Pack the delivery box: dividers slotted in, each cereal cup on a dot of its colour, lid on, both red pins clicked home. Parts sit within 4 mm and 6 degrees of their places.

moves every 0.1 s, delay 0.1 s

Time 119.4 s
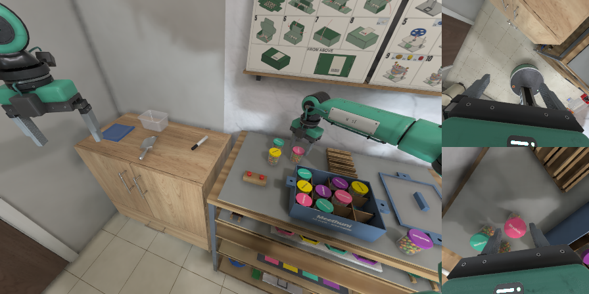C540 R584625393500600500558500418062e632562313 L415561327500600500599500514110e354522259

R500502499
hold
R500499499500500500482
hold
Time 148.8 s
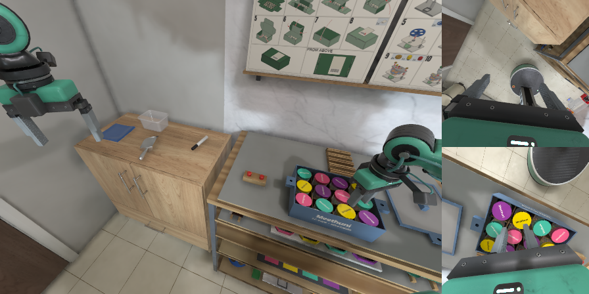C540 R605612324500600500402500479034e663560249 L415561328500600500599500514110e354522259

R553503510500512500500
R552503510500512500500
R552503510500512500500
R552503510500512499500
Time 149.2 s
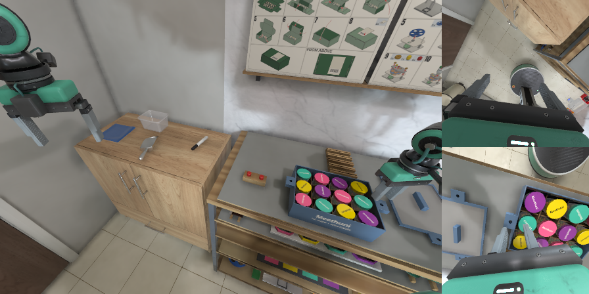C540 R628614329499600500400499497034e663561242 L415561328500600500599500514110e354522259

R552503510500512499500
R552503511501512499500
R552502511501512499500e499502505
R552502510500512499500e499502509
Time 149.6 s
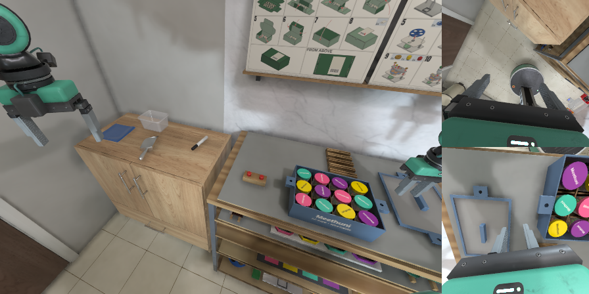C540 R651616334500600500401500515034e663561242 L415561328500600500599500514110e354522259

R551504510500512500500e499500512
R545509510501510499500e500499514
R536516508501508499500e499500514
R521520504500505499500e499500511
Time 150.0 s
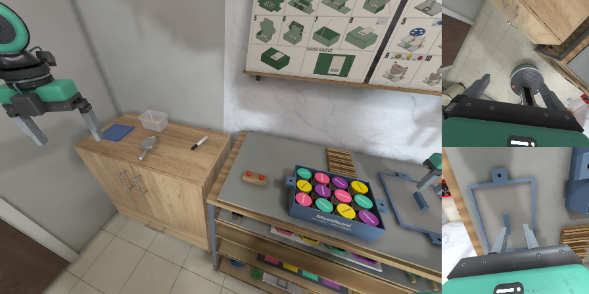C540 R672619339499600500405499531034e663560247 L415561328500600500599500514110e354522259

R508519501500502499500e500500507
R501511500
hold
hold
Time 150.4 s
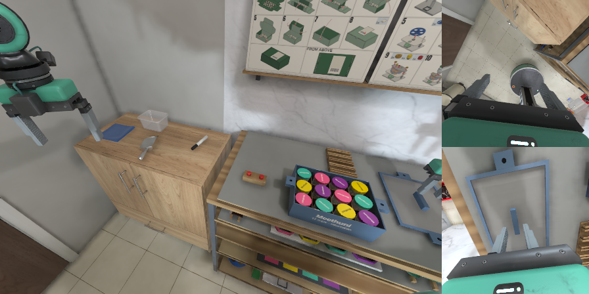C540 R677626340500600500406500535034e663560248 L415561328500600500599500514110e354522259

hold
hold
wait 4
R498498499
hold
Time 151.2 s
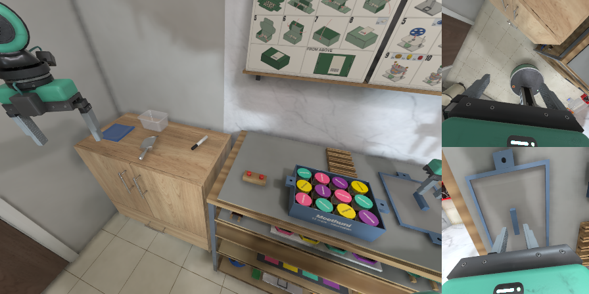C540 R676626340500600500406500534034e663560248 L415561328500600500599500514110e354522259

hold
hold
R499508498
R498518497
R498521497
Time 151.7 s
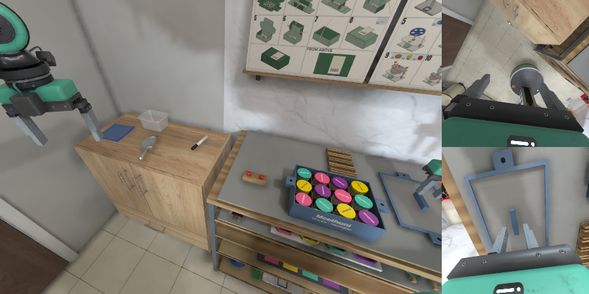C540 R676628340500600500406500534034e663560249 L415561328500600500599500514110e354522259

R499518498500501500475
R499510499
hold
R499500499
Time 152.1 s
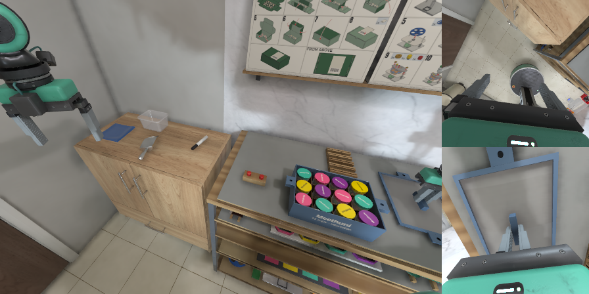C540 R676635339500600500406500535014e662560249 L415561328500600500599500514110e354522259

R499499499
R499491499500499500495
R498480499
R492465499501495500500
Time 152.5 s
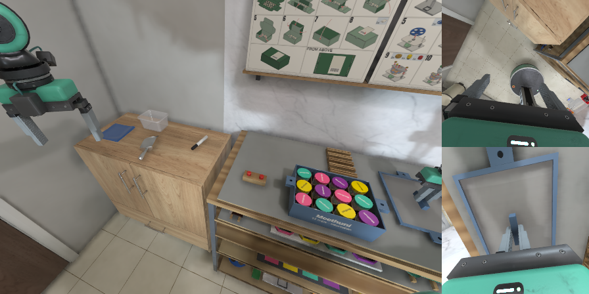C540 R676631339500600500406500534014e662560248 L415561328500600500599501514110e354522259

R483455499501490500500
R474454499500485500500
R467460498499481500500e500503499 Le500500502
R458473499500477500500e500504501
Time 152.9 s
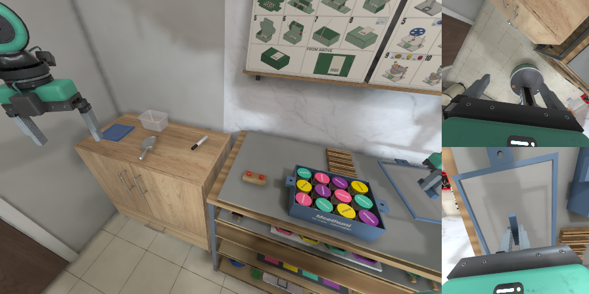C540 R666614339500600500401500513014e663560246 L415561328500600500599500514110e354522259

R451486500500473500500
R447495498500471500500
R446498498500472501500
R446499498500472501500
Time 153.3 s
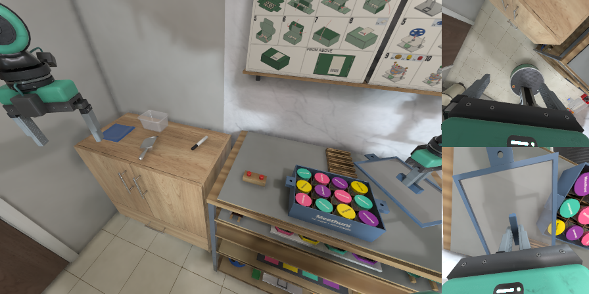C540 R644611338500600500404500472014e663560247 L415561328500600500599500514110e354522259

R446499499500471500500
R446500499500471500500
R446500499499472501500
R446499499499472501500
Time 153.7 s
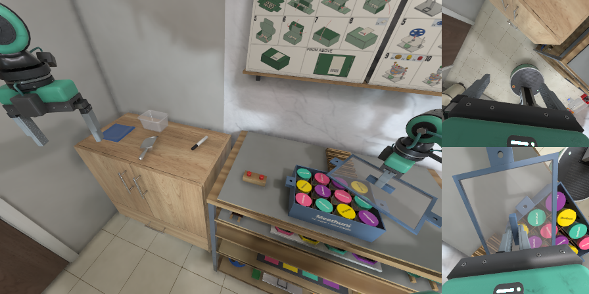C540 R620611338500600500425500433014e662560255 L415561328500600500599500514110e354522259

R446498499500472500500
R449499498500473500500
R455501498500476500500
R468504499500483500500
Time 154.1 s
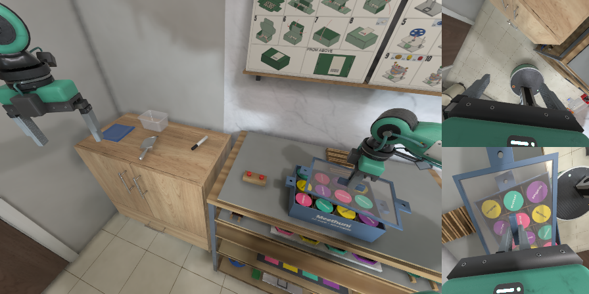C540 R599612337501600499458500409014e659560268 L415561328500600500599500514110e354522259

R481506499500490501500e496497514 Le501500502
R492504498
hold
R500499499
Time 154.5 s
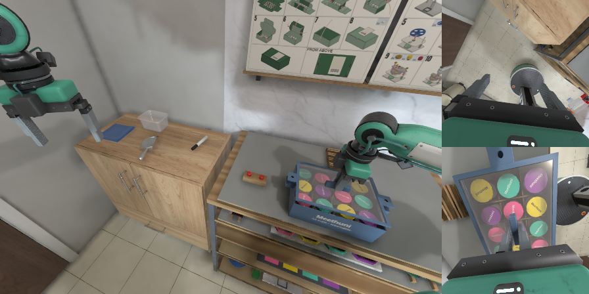C540 R594614337500600499466499406014e658559271 L415561328500600500599500514110e354522259

hold
hold
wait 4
R500499498
hold
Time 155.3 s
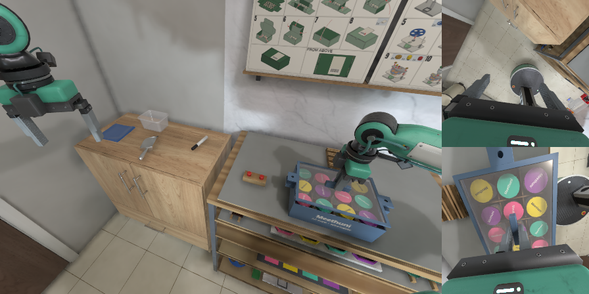C540 R594614337500600499466499406014e658559271 L415561328500600500599500514110e354522259

hold
R500498499
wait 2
R500501498
R500504498501500500500
R499505498
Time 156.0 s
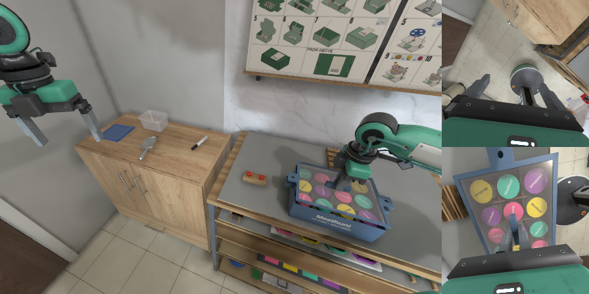C540 R594615337500600499466499406014e659560270 L415561328500600500599500514110e354522259

R499505498
R499504499
R500504499
R500504499
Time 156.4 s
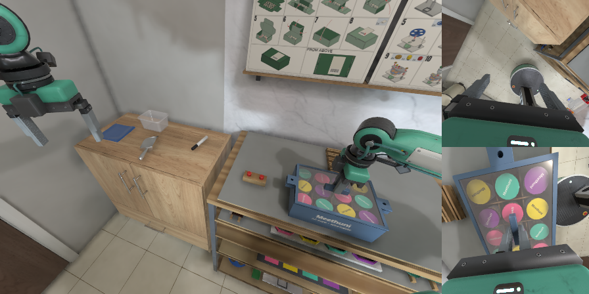C540 R594617337500600500466500406014e659560270 L415561328500600500599500514110e354522259

R500505499
hold
hold
hold
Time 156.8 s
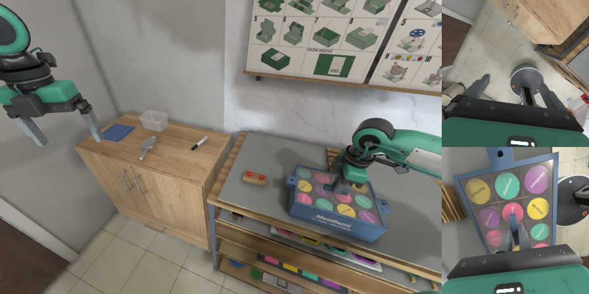C540 R594618337500600500466500406014e659560270 L415561328500600500599500514110e354522259

hold
R500502499
R499502499
R499502500500499500500
hold
R499502500
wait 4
R500499499500500500500
hold
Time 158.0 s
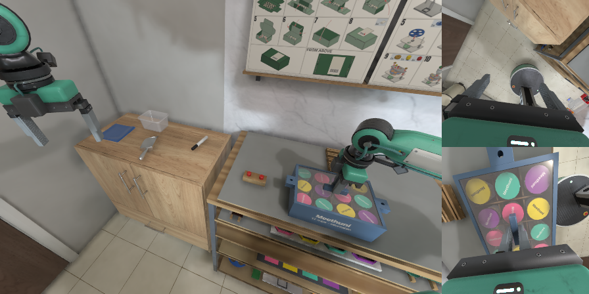C540 R594618338500600500466500406014e659560271 L415561328500600500599500514110e354522260

hold
hold
R500498499
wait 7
R500499499500500500516
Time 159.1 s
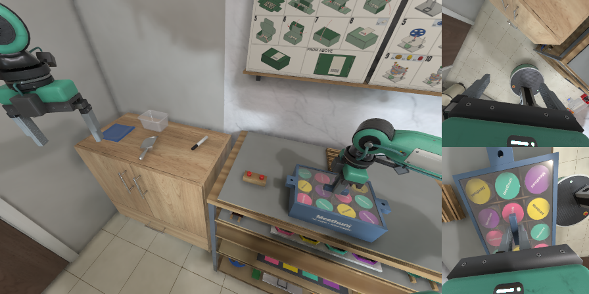C540 R594618337500600500466500406014e659560270 L415561328500600500599500514110e354522259

hold
hold
hold
R499498499
R499493499
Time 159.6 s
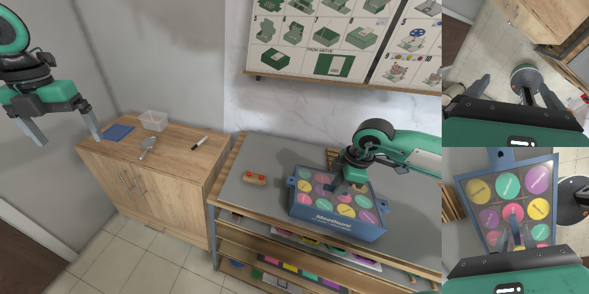C540 R594618337500600500466500406030e659560270 L415561328500600500599500514110e354522259

R498487500
R490484504
R480485508
R468491514
